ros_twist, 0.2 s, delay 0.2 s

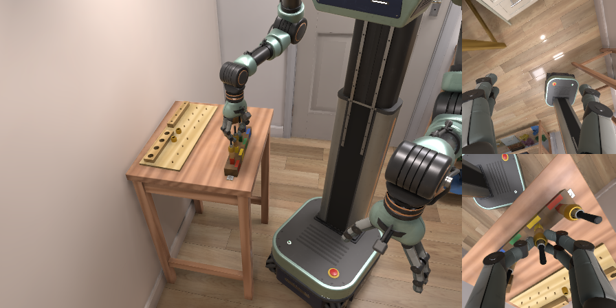R 288 -287 111, 4 0 -100, 98 -17 4, 11, tips 0 -14 145, 12 15 146, -12 12 146. L 524 335 253, 0 0 -100, 0 -100 0, 126, tips 0 75 145, 12 -74 147, -12 -74 147. Base. Camera 972 410 850, -52 -56 -65, -69 72 -6

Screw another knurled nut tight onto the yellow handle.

right_twist: {linear: {x: 0.004, y: 0.008, z: -0.005}, angular: {x: 0.00, y: 0.00, z: -2.13}}
right_gripper: {position: 0.000}
right_thumb: {thumb_x: 0.000, thumb_y: 0.000, thumb_z: 0.000}
right_index: {index_x: 0.000, index_y: 0.000, index_z: 0.000}
right_middle: {middle_x: 0.000, middle_y: 0.000, middle_z: 0.000}
left_twist: {linear: {x: 0.000, y: 0.000, z: 0.000}, angular: {x: 0.00, y: 0.00, z: 0.00}}
left_gripper: {position: 0.126}
left_thumb: {thumb_x: 0.000, thumb_y: 0.000, thumb_z: 0.000}
left_index: {index_x: 0.000, index_y: 0.000, index_z: 0.000}
left_middle: {middle_x: 0.000, middle_y: 0.000, middle_z: 0.000}
cmd_vel: {linear: {x: 0.000, y: 0.000}, angular: {z: 0.00}}
